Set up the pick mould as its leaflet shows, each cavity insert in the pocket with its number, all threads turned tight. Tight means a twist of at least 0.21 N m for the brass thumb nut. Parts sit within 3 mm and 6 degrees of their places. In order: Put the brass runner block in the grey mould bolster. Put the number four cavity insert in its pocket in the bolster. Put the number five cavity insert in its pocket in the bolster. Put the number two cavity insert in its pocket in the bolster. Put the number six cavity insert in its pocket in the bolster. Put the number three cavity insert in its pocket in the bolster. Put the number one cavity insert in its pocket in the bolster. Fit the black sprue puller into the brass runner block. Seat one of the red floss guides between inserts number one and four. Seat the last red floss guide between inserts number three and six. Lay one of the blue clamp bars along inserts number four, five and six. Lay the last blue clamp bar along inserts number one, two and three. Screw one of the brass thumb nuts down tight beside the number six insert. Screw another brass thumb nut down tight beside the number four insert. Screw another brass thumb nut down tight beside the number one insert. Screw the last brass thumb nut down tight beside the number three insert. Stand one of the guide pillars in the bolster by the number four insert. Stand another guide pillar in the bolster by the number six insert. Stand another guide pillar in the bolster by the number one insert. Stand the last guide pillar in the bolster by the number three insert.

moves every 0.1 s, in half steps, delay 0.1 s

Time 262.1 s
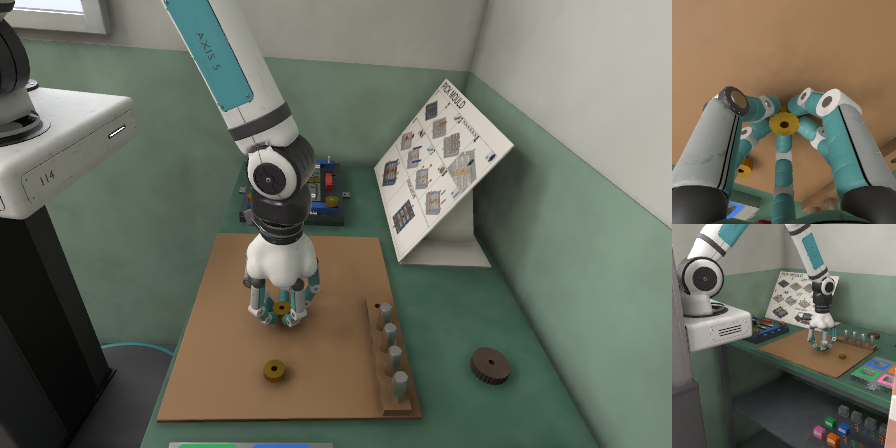C535 R486617364500600501595500470024t500480646i519494646m512516646r488516646l482494646e432470378

R498442501500432500500t500514492i479506487m486483488r514482487l521507487
R500444503498424501500t500516491i476507486m485481486r516480485l523508485
R500458510498422501500t500518489i474508483m483479483r517478482l526508482
R502474523500422500500l526508483
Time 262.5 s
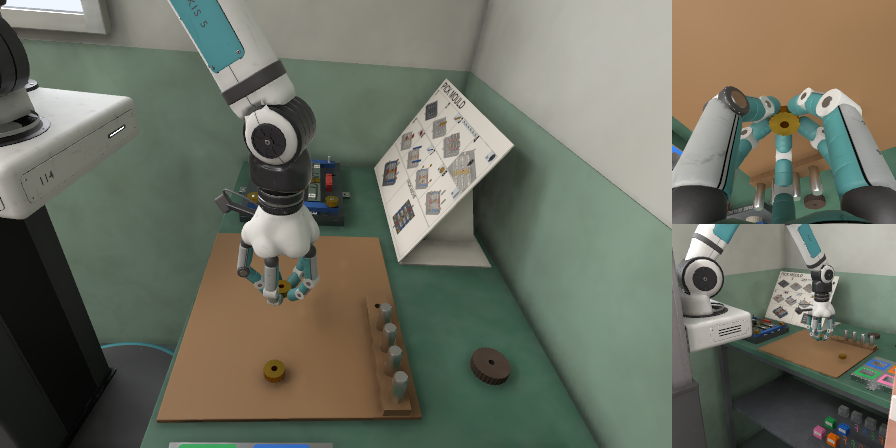C535 R486606365500600499597500523024t500480646i519494646m512516646r488516646l482494646e425464381

R505490548500420500500t500518490i474507483
R509496572500420500500r517479483l525509483
R511498595500420500500
R514498610500422500500
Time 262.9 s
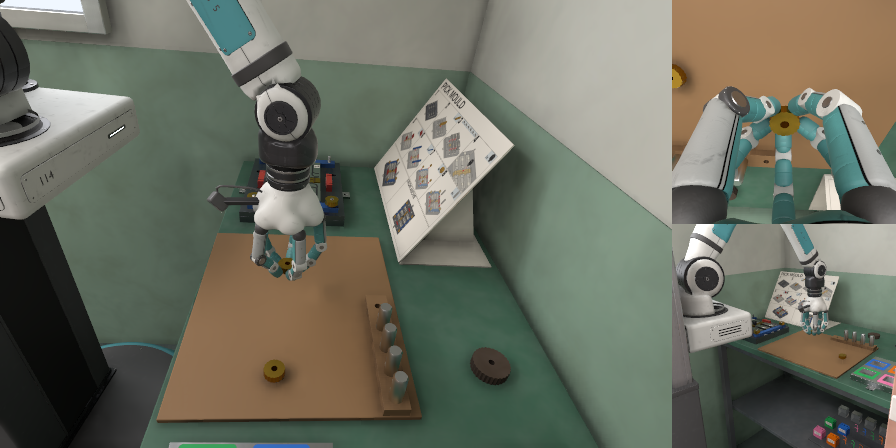C535 R488604377500600499568500574023t500481645i519495646m512516646r488515646l482494646e423463386

R514498617501422502500
R514500617501422502500
R514500617502422499500
R515498619502422499500
